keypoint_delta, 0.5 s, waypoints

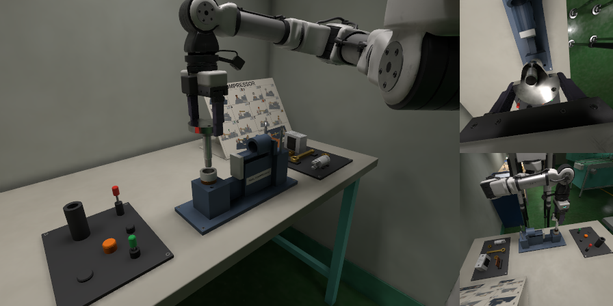R -57 158 552, 0 100 0, 64 0 -77, 81. Base. Camera 382, -1 38 93, 100 2 0

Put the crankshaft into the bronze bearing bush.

R500547499506500490492501510
